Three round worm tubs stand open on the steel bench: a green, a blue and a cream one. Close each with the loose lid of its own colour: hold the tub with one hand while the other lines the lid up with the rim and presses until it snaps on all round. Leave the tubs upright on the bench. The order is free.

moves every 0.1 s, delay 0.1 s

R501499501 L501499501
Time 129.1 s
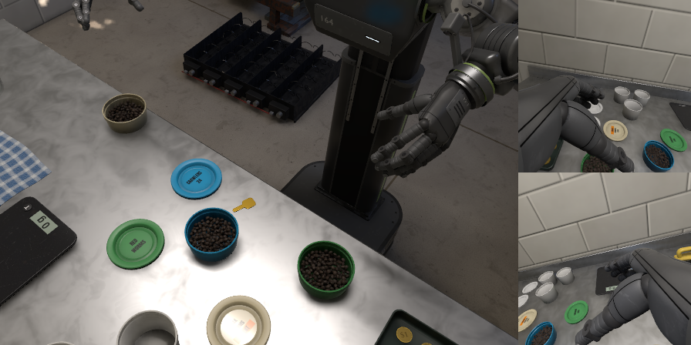C551 R433611438542555428415496448081t513490603i518589604m503590605r489590602l476588586e448639536 L543612362424564512523510597081t513510603i518411604m503411605r489410602l476412586e644630388

Rt500499500i500502500
Rt500493497i500508496m500505498r500502499 L501500501
Rt499487493i500515491m500512493r500508496l499504497 L501500501
Rt500483488i500518488m500514491r500515490l499508494
Rt499486488i500515489m500513490r500516489l498514487
Rt499491492i500511490m500511491l498515486
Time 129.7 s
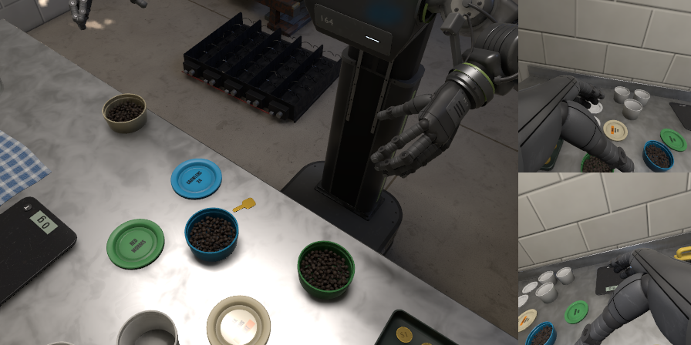C551 R433611438542556428415497448081t512473593i518604596m503604597r489603594l476594581e448639536 L543612362424564512523510597081t513510603i518411604m503411605r489410602l476412586e644630388

Rt501496496i500508492r500508494
hold
Ri500500498l500502497
Ri500499500 Lt500501500i500498500
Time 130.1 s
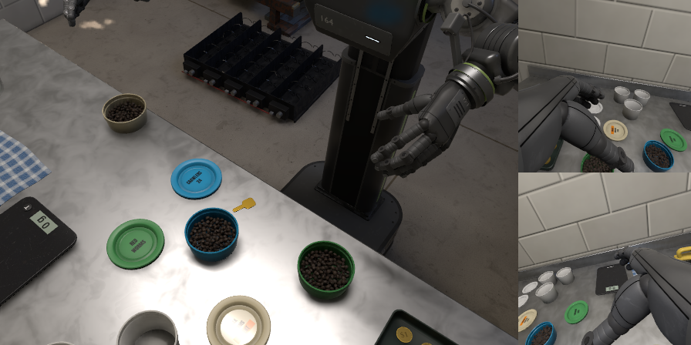C551 R433611438542556428415497448081t513469589i518612589m503611591r489611588l474605571e448639536 L543612362424564512523510597081t513510603i518411604m503411605r489410602l476412586e644630388

Rl500501499 Lt500507497i500492496m500495498r500498499
Lt500514493i500488493m500490494r500492496l499496497
Lt499517489i500483489m500483488r500486492l499491493
Lt500514489i500484489r500485490l498485486
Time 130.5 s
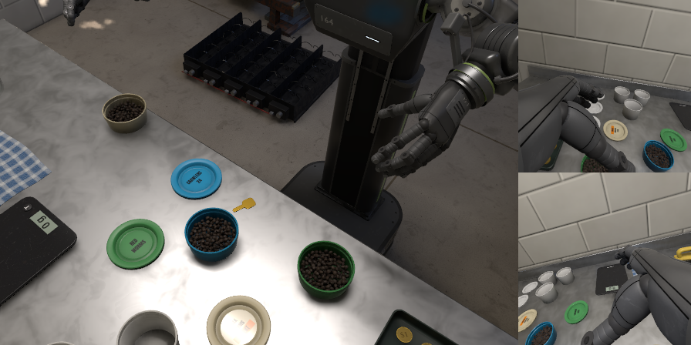C551 R433611438542556428415497448081t513469589i518610589m503611591r489611588l474605570e448639536 L543612362424564512523510597081t513520599i518404601m503404602r489405600l476411585e644630388

Lt500508493i500488491m500491493l499487488
Lt500504496i500492493m500494496r500494495
Lt500502498i500498497r500495495
Rt500500501i500499501m500499501r500499501l500499501 Lt500500499i500500498m500499500r500499498l499497497
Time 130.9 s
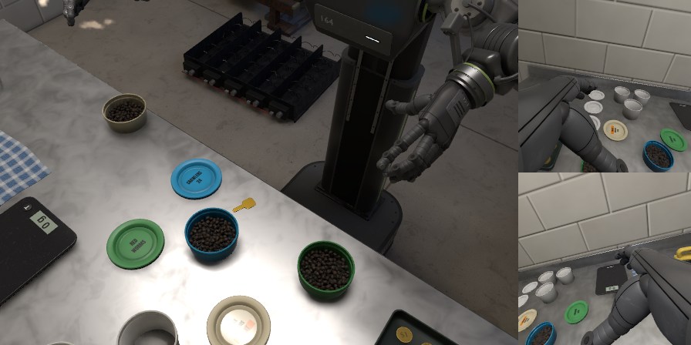C551 R433611438542556428415497448081t513469589i518610589m503611591r489611588l474605570e448639536 L543612362424564512523510597081t512531590i517392594m503391592r489392591l475399574e644630388

R498505505t499506505i500494505m500494505r500493505l502495506 L496503498498501499500t499499501i500497496m500501501
R493513512501499501500t500510509i500488509m500488509r500487509l502490510 L488509492496503497500t500499501r500501501
R486525520502497501500t500511508i500488509m500488509r500487509l502491509 L478517485492506494500i500499498
R480536527503496501500i500488508m500488508r500488508l501490509 L468525480489509491500
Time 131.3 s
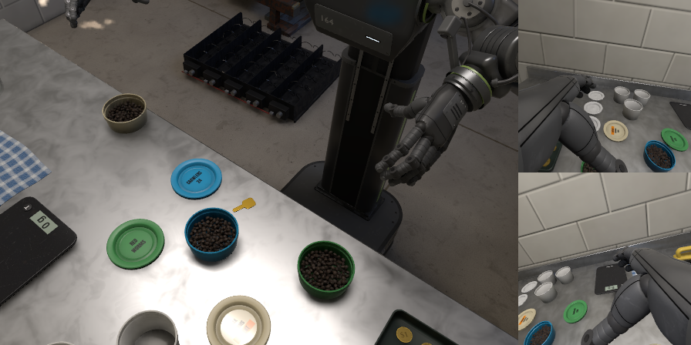C551 R432613440542556429415496447081t513476595i518602596m503603597r489602595l476598577e450641539 L541614360426566512526512596081t512530591i517390591m503391593r489391589l475396572e640633386

R477544530503496501500t500505503i500488507m500488507r500489506l500490508 L463531477486511489500
R477547531503496501500t500503502i500488506m500488505r500488504l500490507 L461535476485511489500
R479549531504496502500t500505502i500488503m500488502r500488502l500490506e519519517 L462536476485511489500
R480550530504496502500t500506503i500490501m500490500r500493501l500497502e517512518 L463538476485511489500
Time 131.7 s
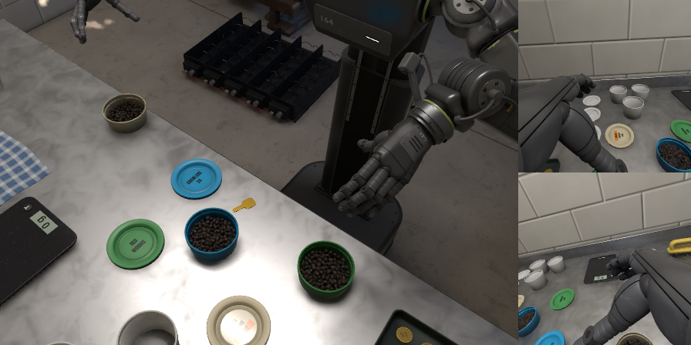C551 R423631452545559433418497442081t513483600i517586605m503586605r489586602l476585587e457650546 L526627351438578509542524587081t513530591i517392591m503391593r489391590l474396572e627639381

R481551529504496502500t500508504i500494500m500495500r500495500l500496502 L464539477485511489500
R481551527504496501500t500509503m500498500 L465540478485511489500
R482553525504495501500t500511502m500499500 L465541478485511489500
R483554524504495502500t500512503i500493501m500496500 L466543478485511489500
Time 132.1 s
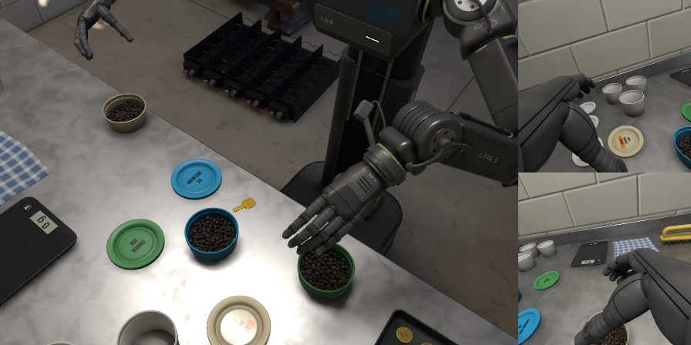C551 R416647460547562438421498439077t513491604i517580605m503581605r489581602l476582589e463655549 L515640343448586503556531577081t513530591i517392591m503391593r489391590l474396572e615644379

R486551521504496502500t500501500i500500501m500499500 L467544479485511489500
R490546517504497502500t500501499i500502500 L468544480485511489500
R494537512503497501500t500513501i500495500m500497500 L471541482486510489500
R496528508t500500499i500501499m500501500 L476538484487509490500
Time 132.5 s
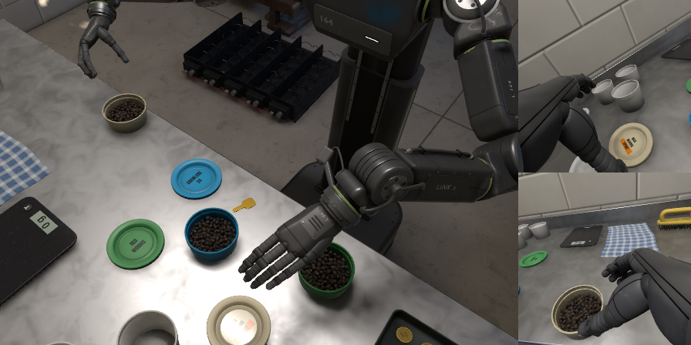C551 R411666467549566443424500435069t513498605i517579606m503579605r489581602l476581589e466659549 L503656336461592494570534562081t513530591i517392591m503391593r489391590l474396572e603646378

R498517504501499501500t500498499 L482531488490507493500
R500507502 L487523491493505495500
Ri500502500 L493514495495503497500
Rt500499500
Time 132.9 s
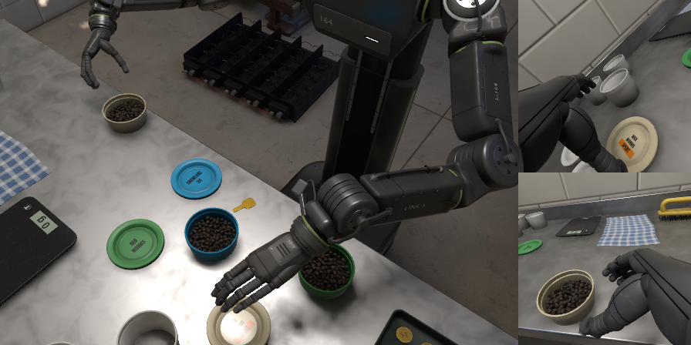C551 R410672469549567444425500434068t513499604i517580605m503580605r489581602l476581589e467660549 L496667331468594487579534552081t513530591i517392591m503391593r489391590l474396572e596647379

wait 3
L501499500
hold
R502498501
R503498501
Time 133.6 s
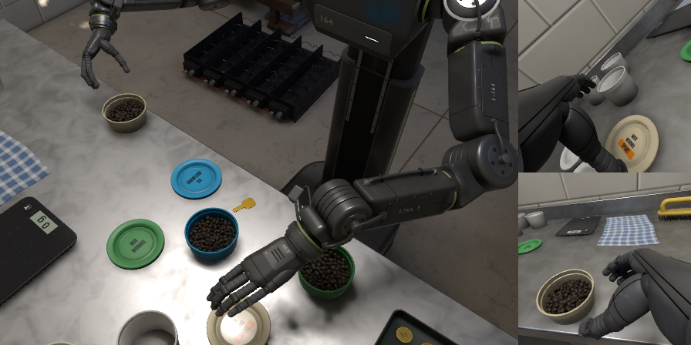C551 R410672469549567444425500434069t513498604i517580605m503580605r489581602l476581589e467660549 L496668331469594485579534551081t513530591i517392591m503391593r489391590l474396572e595647379

hold
hold
R501499500
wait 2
R501504496 L499505496502500497500
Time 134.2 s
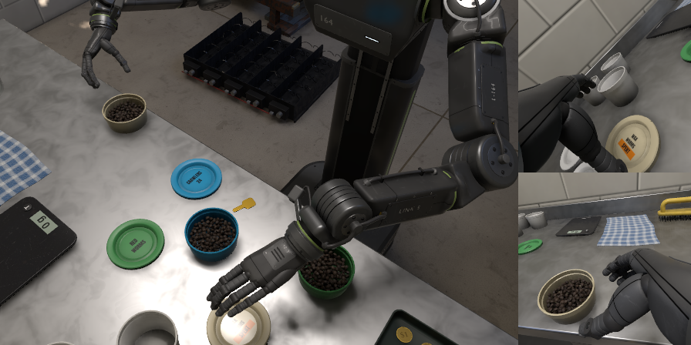C551 R410671469549567444425500434069t513498604i517580605m503580605r489581602l476581589e467660549 L496668331469594485579534551081t513530591i517392591m503391593r489391590l474396572e595647379

R501513488 L495515490505500493500
R501521481 L491526485508501488500
R502526477 L489535482510501485500
R503524478 L490538484510501484500
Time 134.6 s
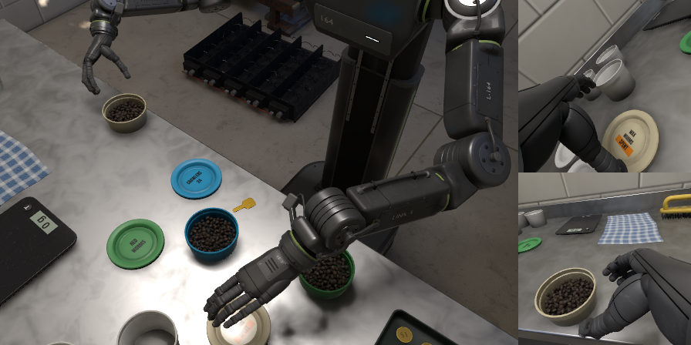C551 R410678463549567444425500434069t513498604i517580605m503580605r489581602l476581589e467663545 L493676326481598494583520552081t513530591i517392591m503391593r489391590l474396572e585644379

R506519482500499500500 L493538488510501484500
R506511489 L496532494507501487500
R504505495 L499524498
L501517501
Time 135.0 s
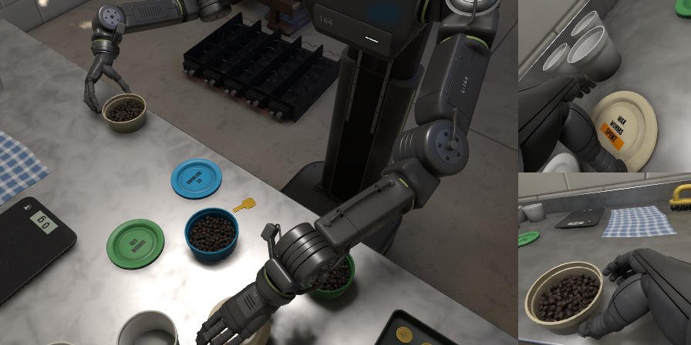C551 R411683458550567445426500433069t513498604i517580605m503580605r489581602l476581589e467665542 L491687323496600504585502552081t513530591i517392591m503391593r489391590l474396572e568639383

R502499500 L502513501
L503510501
L502508501
L502507501
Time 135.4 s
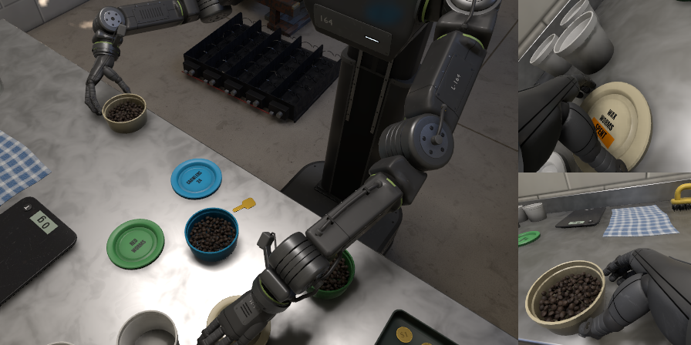C551 R412683459550567445426500433069t513498604i517580605m503580605r489581602l476581589e467665542 L491691323496600503585502552081t513530590i517392591m504390591r489391590l474396572e567639384

Lt500499500
Lm500503502
Lt500499501
Lm500504503
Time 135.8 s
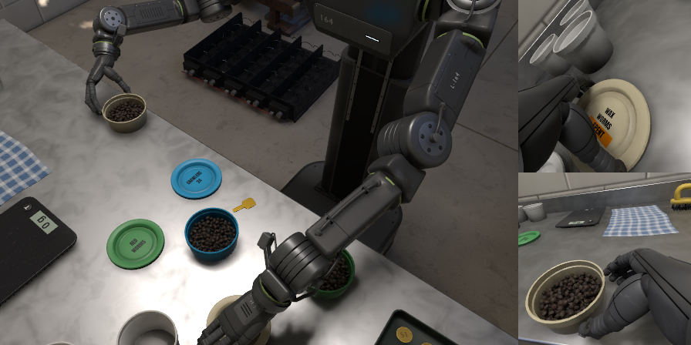C551 R412683459550567445426500433069t513498604i517580605m503580605r489581602l476581589e467665541 L491691323497600503585502552081t513530590i517392591m504389591r489391590l474396572e566639384

L502506501t500498502
Lm500505503
Lm500505504
R500500498 Lt500498502m500506504
hold
Lt500497502m500507504
hold
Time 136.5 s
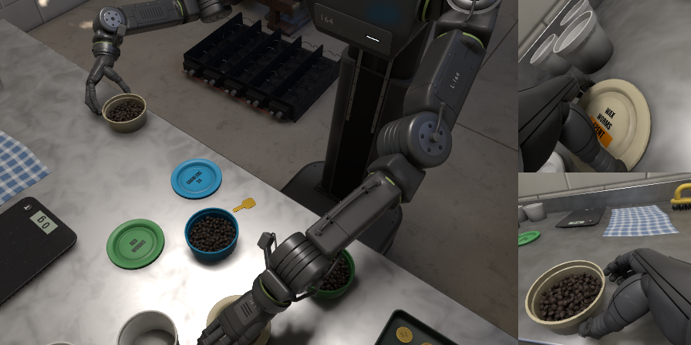C551 R412683458550567445426500433069t513498604i517580605m503580605r489581602l476581589e467665541 L491691323496600502585502552081t513530590i517392591m504389591r489391590l474396572e566639384

Lt500497503m500507505
Lm500508505
R502499499 L502505501t500499501i500503502m500507504r500503502l501502502
R505500495500501500500 L503500501t500498502i500501501m500502501r500505504l501504505
R508500492 L503495501t500495504i500503502m500503501
R510500490 L503495501
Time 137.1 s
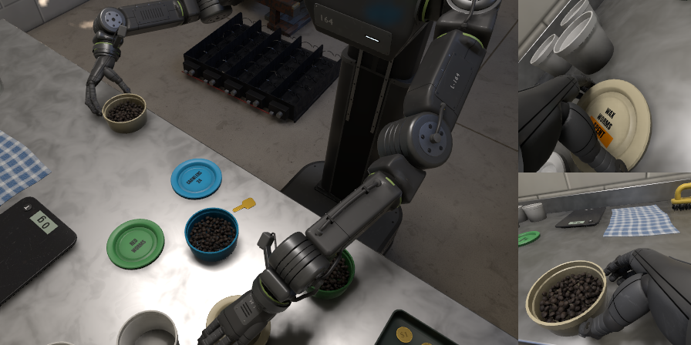C551 R412684457550567444425500434069t513498604i517580605m503580605r489581602l476581589e467666541 L491691323497600503585501552081t513530591i517393593m504390592r489395592l475399575e567639383

R511499491 Lt500494504i500503502r500503502l501501501
R513499489 Lt500495503i500502501m500502501
R514499487 Lt500495503i500502501l501501501
R518499482 Lt500495503i500503502m500502502r500501501
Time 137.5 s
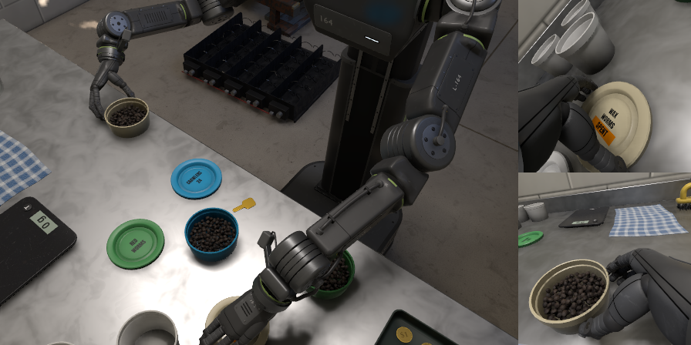C551 R416684453549567444425500434069t513498604i517580605m503580605r489581602l476581589e468667541 L491690323497600503585501552081t513524595i517397594m504393593r490397594l476401576e568639383

R521499479 Lt500495503i500503502m500502502r500501501l500501501
R523499475 L501499501t500495503i500503502m500502502r500502501l500501501
R524499474 Lt500494503i500503502m500503502r500502502l500502502
R524499474 L501499501t500494503i500503502r500503502l500502502
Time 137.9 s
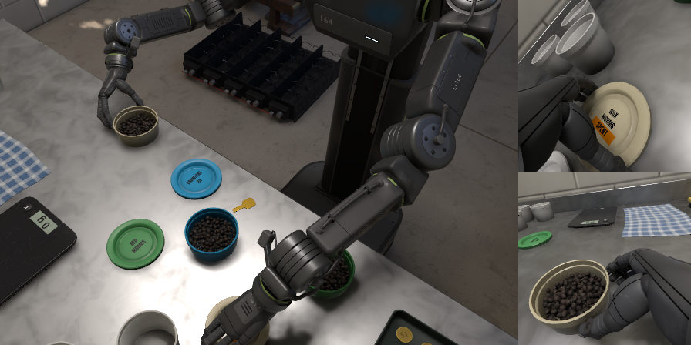C551 R424684444550567445425500434069t513498604i517580605m503580605r489581602l476581589e469669539 L491690323497600503585500552081t513521597i517399596m504396595r490399595l476402578e567639383

R523499476 Lt500494503i500504502m500503502l500502502
R520499480 Lt500494503r500503502l500502502
R517499483 Li500505503m500503502
R513499487 Lt500494503r500502501l500502501
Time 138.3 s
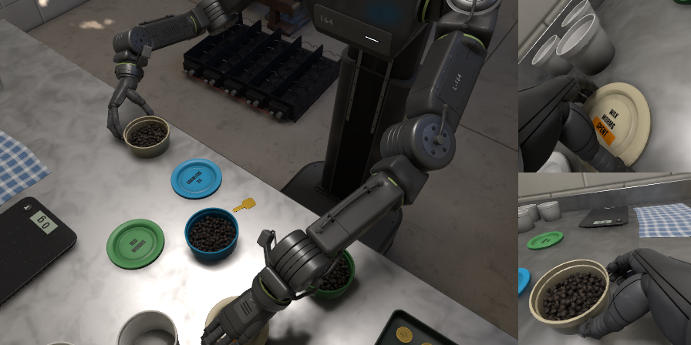C551 R431684436550567444425500434069t513498604i517580605m503580605r489581602l476581589e470671536 L491689323497600503585501552081t513519598i517400597m504398597r490402598l476405580e567639383

R510499489 Lt500493503i500505503r500502501l500502501
R507499493 Li500506503m500503501r500502501l500502501
R505500495 Lt500492503r500502501l500501501
Lm500503502r500502501
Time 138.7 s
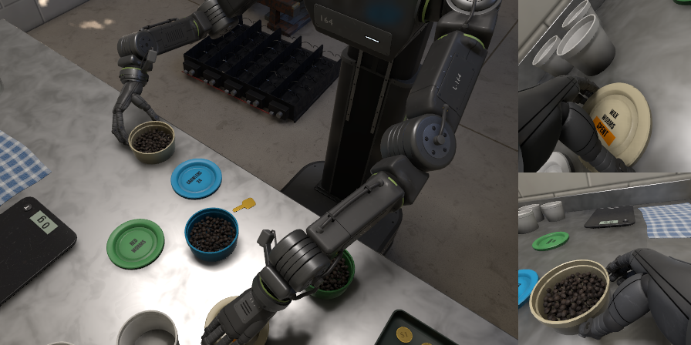C551 R433684434549567444425500434069t513498604i517580605m503580605r489581602l476581589e471672534 L491689323497600503585501552081t513519598i518400598m504400598r490403598l476407582e568639383

Li499506503r500502501l500501501
R502499500
Lt500491503i499507503r500502501l500501501
hold
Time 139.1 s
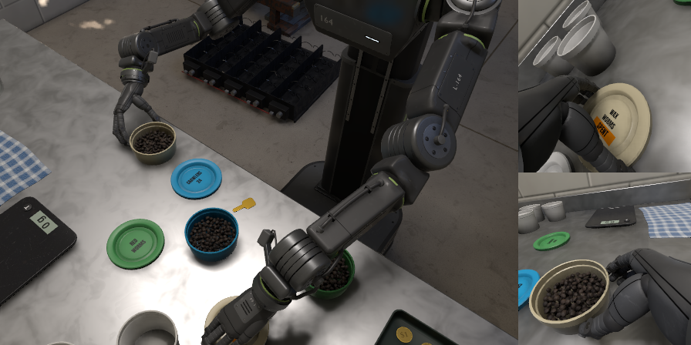C551 R434684433550567444425500434069t513498604i517580605m503580605r489581602l476581589e471672534 L491689323497600503585501552081t513518599i517400598m504400599r490404599l476408583e568639383

hold
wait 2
R501500501
hold
hold
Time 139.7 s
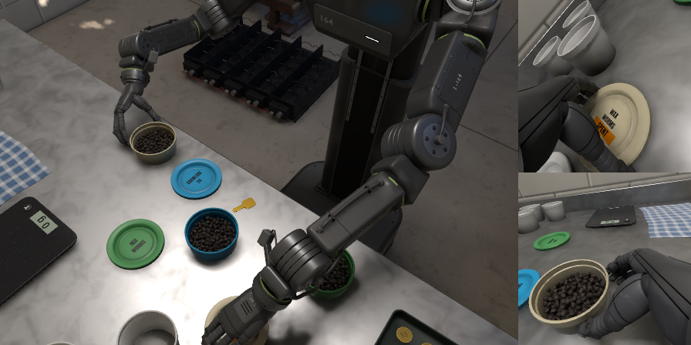C551 R434684434550567444425500434069t513498604i517580605m503580605r489581602l476581589e471672534 L491689323497600503585501552081t513518599i517400598m504400599r490404599l476408583e568639383

R501499500
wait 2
L502499501t500492503i500508503m500503501r500503501l500501500
L502495501
L500486504
L498476509
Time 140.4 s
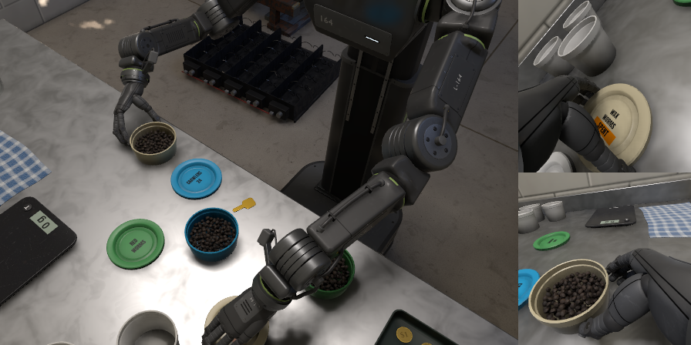C551 R434684433550567444425500434069t513498604i517580605m503580605r489581602l476581589e471672534 L491688323497600503585501552081t513518599i517402599m504401599r489405599l477410583e569639382

L493468521498500503500
L488465534496500507500e527507492
L483468546494500512500e530512494
L480473553492501514500
